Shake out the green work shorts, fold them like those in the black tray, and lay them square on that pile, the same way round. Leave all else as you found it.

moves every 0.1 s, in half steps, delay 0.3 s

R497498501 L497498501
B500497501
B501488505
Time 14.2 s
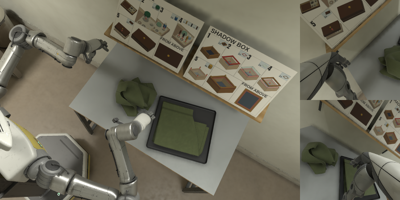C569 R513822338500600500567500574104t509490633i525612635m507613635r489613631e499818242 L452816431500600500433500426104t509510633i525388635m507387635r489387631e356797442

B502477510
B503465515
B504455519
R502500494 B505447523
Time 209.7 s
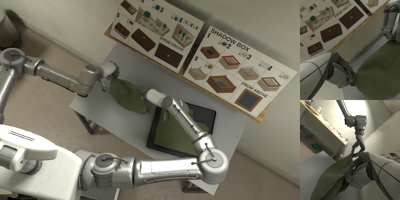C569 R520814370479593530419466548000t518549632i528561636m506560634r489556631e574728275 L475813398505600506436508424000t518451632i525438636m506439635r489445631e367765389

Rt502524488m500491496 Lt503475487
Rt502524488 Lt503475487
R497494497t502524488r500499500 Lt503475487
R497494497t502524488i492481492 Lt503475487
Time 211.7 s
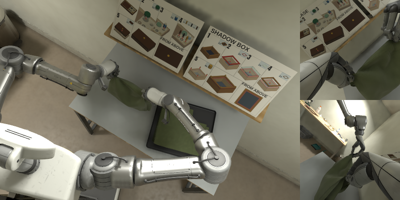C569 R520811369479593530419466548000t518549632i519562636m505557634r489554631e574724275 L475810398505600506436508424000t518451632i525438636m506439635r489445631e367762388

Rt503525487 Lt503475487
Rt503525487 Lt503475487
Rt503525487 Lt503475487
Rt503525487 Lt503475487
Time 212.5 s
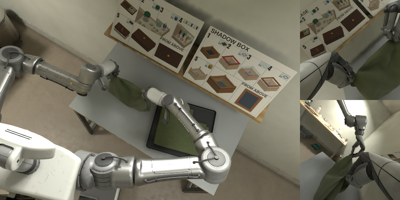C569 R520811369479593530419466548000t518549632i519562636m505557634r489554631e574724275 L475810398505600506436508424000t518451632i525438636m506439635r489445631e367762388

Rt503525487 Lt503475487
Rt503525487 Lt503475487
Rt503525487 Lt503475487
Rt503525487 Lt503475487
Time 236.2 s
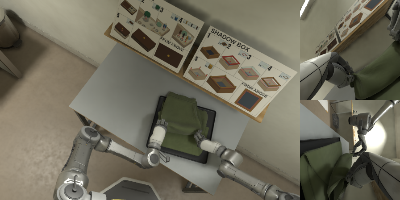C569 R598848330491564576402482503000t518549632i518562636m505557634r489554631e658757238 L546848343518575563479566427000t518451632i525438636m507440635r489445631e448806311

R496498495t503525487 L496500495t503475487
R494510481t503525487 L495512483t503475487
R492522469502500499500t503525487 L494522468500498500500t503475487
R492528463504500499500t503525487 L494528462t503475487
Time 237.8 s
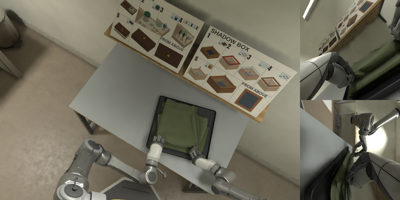C569 R594863310492559580401483502000t518549632i518562636m505557634r489554631e657767226 L542863323516575564482566427000t518451632i525438636m507440635r489445631e450817298

Rt503525487 Lt503475487
Rt503525487 Lt503475487
R495498491t503525487 L494500495t503475487
R491498486t503525487 L491502492t503475487
R491500484t503525487 L491502490t503475487
R491500486t503525487 L493500492t503475487
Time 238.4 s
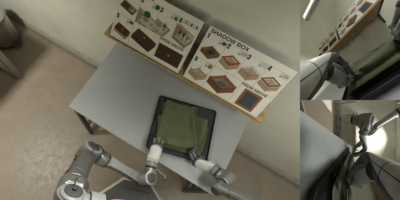C569 R594863309492559580401483502000t518549632i518562636m505557634r489554631e657767225 L542863322516575564482566427000t518451632i525438636m506440635r489446631e450817297

R494500489t503525487 Lt503475487
Rt503525487 Lt503475487
Rt503525487 Lt503475487
Rt503525487 Lt503475487
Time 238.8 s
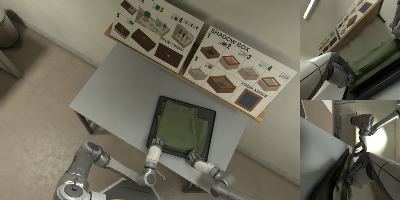C569 R593864306492559580401483502000t518549632i518562636m505557634r489554631e657768223 L541864320516575564482566427000t518451632i525438636m506440635r489446631e449818296

Rt503525487 Lt503475487
Rt501517492i504481493m501496498r500502500 Lt501483492i498516494m500507497r500498500
Rt500503498i505490496m501500500r500505500 Lt500497499i499508498m501502499r500495500
R500498500t498490502i504500499m501507501r500508500 Lt498510502i500499500m501496500r500492500
Rt498488502i502503499m501507501r500509500 Lt498512502i499498499r500491500
Rt498488502i501504499m501507501 Lt498512502i499497499m500495500
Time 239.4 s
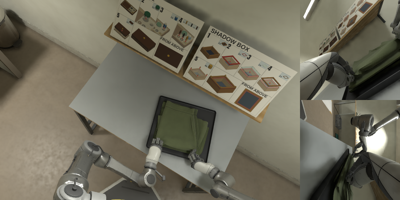C569 R593864306492559580401483502000t518549632i519562637m505557634r489554631e657768223 L541864320516575564482566427000t518451632i525438636m506440635r489446631e449818296

Rt499494501i501503500m500502501 Lt499507501
R497496499t500499500 Lt500501500i500499500
Rt500499500i500502501m500501500r500502500 Lt500500499i500499501m500499500r500499500
R499498498m500502500r500503500 Lt500501500i500498501m500498500r500498500
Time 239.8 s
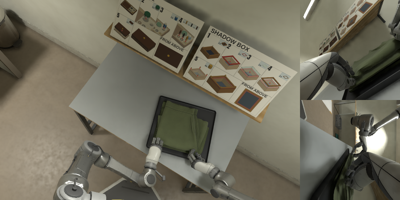C569 R593864306492560580401483502010t516538634i525563635m507564635r489564631e657768223 L541864320516575564482566427010t516463634i525437635m507436635r489436631e449818296

Rt500499500r500502500 L497498499t500501500i500498500m500499500
R499498498t499497500i500504500m500504500r500504500 Lt499504500i500496500m500496500r500496500
R501498496t500499500i500501500m500501500r500501500 Lt500501500i500499500m500499500r500499500
R501496496t499496500i500504500m500503500r500503500 L497496499t499504500i500496500m500496500r500496500
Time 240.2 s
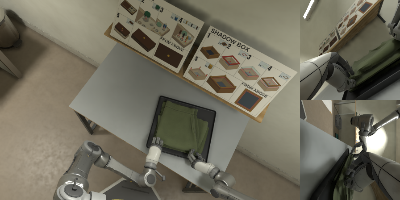C569 R593864306492560580401483502015t516535634i525566636m507566636r489567631e657768223 L541864320516575564482566427015t516465634i525434636m506434635r489434631e449818296

R501496496t500499500i500501500m500501500r499500500 Lt500501500i500499500m500499500r500499500
Rt499496500i500504500m500504500r500504500 Lt499504500i500495500m500496500r500495500
R501498496t500499500i500501500m500501500r500501500 Lt500501500i500499500m500499500r500499500
R501494491t499496500i500504500m500503500r500504500 L498494494t499504500i500496500m500496500r500496500
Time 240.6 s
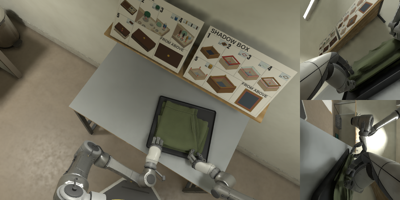C569 R594864305492559580401483502019t516533634i525568636m507568636r489569631e657767223 L541864320516575564482566427019t516467634i525432636m506432635r489431631e449818296

R502490487t500499500i500501500m500500499r500501500 L497488490t500501500i500499500m500499500r500499500
R501484483t499496500i500504500m500504500r500504500 L495482485t499504500i500496500m500496500r500496500
R500478479t500500499i500500499m500501500r500501500 L492476482t500501500i500499500m500499500r500499500
R498474475t499497500i500503500m500504501r500503500 L493472477t499504500i500496500m500496500r500496500
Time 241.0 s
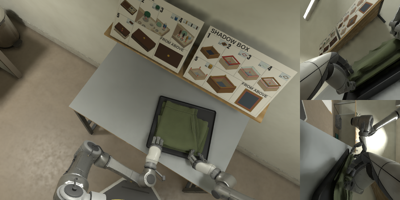C569 R594863305492560580401483502025t515530634i525571636m507571636r489572631e658766223 L541863320516575564482566427025t515470634i525429636m507428635r489428631e449818296

R500474475t499497500i500503500m500503500r500503500 L493474477
R499482484m500503500 L495484485
Ri500502500
R498498501
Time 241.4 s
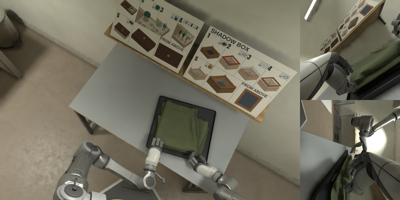C569 R595858300492560580401483502031t515527634i525574635m507575636r489575631e659761218 L540858316516576564482566427033t515474634i525425636m507424635r489424631e447818296

hold
L497498499
hold
R498494494t500497500i500502500m500503500r500502500 L494494495t500502500i500498500m500498500r500498500e493504492
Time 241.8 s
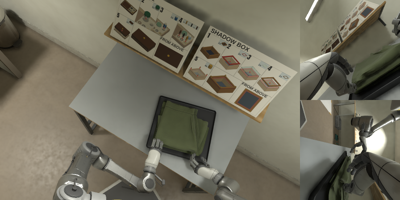C569 R595857298492560580401483502036t514525634i525577636m507577635r489577631e659760218 L540857314516575564482566427036t514475634i525423636m507423635r489422631e447818295

R501486489 L491486492498500501500e486506488
R502478487498502501500i500502500r500502500 L486480490496502501500e481504493
R503476484496502501500t499496500i500504500m500503500r500504500 L484476488496504499500t499504500i500496500m500496500r500496500
R505474484496502501500t500498500i500502500m500502500r500502500 L482476489496504499500t500502500i500498500m500498500r500498500
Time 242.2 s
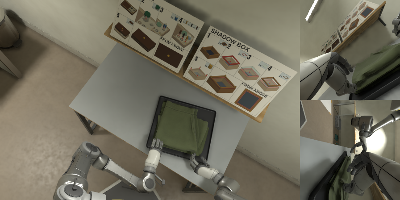C569 R595857298492560580401483502037t514524634i525577636m507577635r489578631e659760217 L539856314516575564482566427037t514476634i525423636m507423635r489422631e447819295

R507472483496502501500t499495500i500505500m500505500r500505500 L482474489496504501500t499505500i500495500m500495500r500495500
R509472482496502501500t500499500i500501500m500501500r500501500 L480474490494504502500t500501500i500499500m500499500r500499500
R511470482496502501500t499496500i500504500m500504500r500504500 L479472488494504502500t499504500i500496500m500496500r500496500e470502491
R513470481494502502500t500499500i500501500m500501500r500501500 L475472489494506502500t500501500i500499500m500499500r500499500e464504486
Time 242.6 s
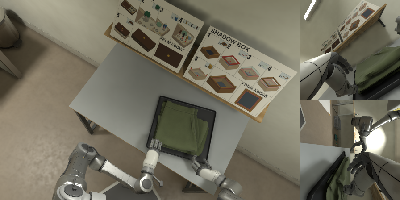C569 R597852295492561579402483504045t514520634i525581636m507581636r489582631e661755215 L537852312517578561480563425044t514479634i525419636m507419635r489418631e442819294

R515468483494502502500t499495500i500505500m500505500r500505500 L474470490494506502500t499505500i500496500m500496500r500496500
R518468484492502502500t500498500i500501500m500501500r500502500 L472470492494508502500t500502500i500499500m500499500r500499500
R520468483490504503500t499496500i500504500m500504500r500505500 L473470494492508502500t499505500i500496500m500496500r500496500
R520470485490504503500t500499500i500501500m500501500r500501500 L469470495493510504500t500501500i500499500m500499500r500499500
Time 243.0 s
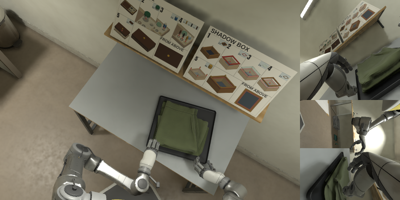C569 R600846291493564576402482506051t513517634i525584636m507585636r488585631e662744211 L532846309518581556475559423050t513482634i525416636m507415635r489415631e434818294

R522470485490502503500t499496500i500505500m500505500r500504500 L465470496493510504500t499504500i500495500m500495500r500495500
R525468486490502503500t500498500i500502500m500502500r500501500 L464470499492510502500t500502500i500498500m500498500r500498500e461470523
R525468486490504503500t499495500i500505500m500505500r500505500 L465470501492508502500t499505500i500495500m500495500r500495500e461468523
R525470488492504502500t500498500i500502500m500501500r500502500 L463470501493508504500t500502500i500498500m500498500r500498500e460468519
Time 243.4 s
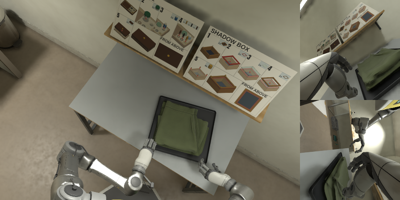C569 R604840288493569572402480510058t513514634i525588636m507588636r488589631e662737209 L527841308519584551469554422057t513486634i525413636m507412635r489412631e428815296

R526472490492502502500t499495500i500505500m500504500r500505500 L463472503493508504500t499505500i500495500m500495500r500495500e457468518
R528474489492502502500t500497500i500503500r500503500 L465474503492508502500i500497500m500497500r500497500e457466518
R526476490492502502500t499494500i500505500m500506500r500506500 L466476505494508502500t499506500i500494500m500494500r500494500e459466515
R527478492492502502500t500497500i500502500m500503500r500503500 L466478505494508502500t500503500i500497500m500497500r500497500e458464513
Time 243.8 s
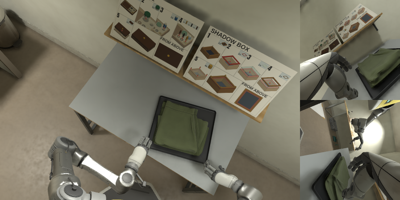C569 R610834285493574567403479513066t512510634i525592636m507592636r488593631e661728207 L519834308520587544463549421065t512490635i525408636m507408635r489408631e419809300

R523480493492502502500t499495500i500505500m500505500r500505500 L468480504494506502500t499505499i500495500m500495500r500495500e462466512
R517484495496502501500t499493500i500507500m500507500r500507500 L476484503496504501500t499507499i500493500m500493500r500493500e473472508
Rt498490500i500510500m500510500r500509500 Lt498510500i500490500m500490500r500490500e489486504
Rt498490499i500511500m500511500r500510500 Lt498511500i500491500m500489500r500491500
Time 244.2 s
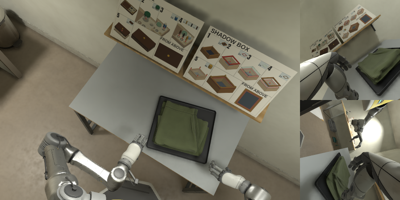C569 R617829283493578562404478516076t511505634i525597636m507597636r488598631e659720204 L512829309521590538456544421076t511495635i525403636m507403635r489402631e408800304

Rt499492498i499505500m500509499r500508500 Lt499508499i500492499m500491500r500492500
Ri499505500r500506500 Lr500494500
R497496499
Rt500499500 Lt500501500
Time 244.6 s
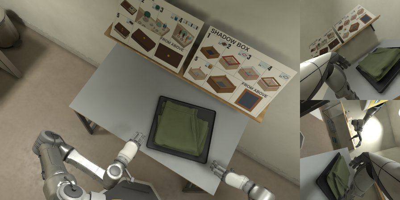C569 R619828283493579561404478517097t509494634i525608636m507607636r488608632e659719204 L510828310521591537455542421097t509506634i525392636m507393636r488392631e406798304

hold
hold
hold
hold
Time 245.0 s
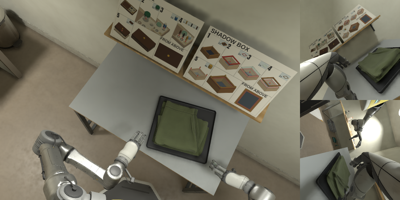C569 R619827283493579561404478517104t509490633i524611635m507613635r488613632e659719204 L510828310521591537455542421104t509510633i525388635m507388636r488387631e406798304

hold
hold
hold
hold
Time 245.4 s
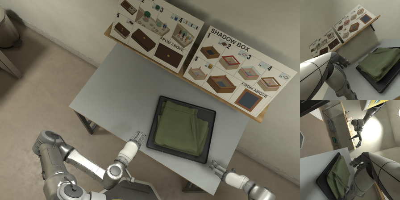C569 R619827283493579561404478517104t509490633i524611635m507613635r488614632e659719204 L510828310521591537455542421104t509510633i525388635m507387636r488387631e406798304

hold
hold
hold
hold
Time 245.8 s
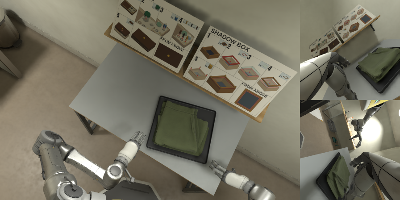C569 R619827283493579561404478517104t509490633i524611635m507613635r488614632e659719204 L510828310521591537455542421104t509510633i525388635m507387636r488387631e406798304

done
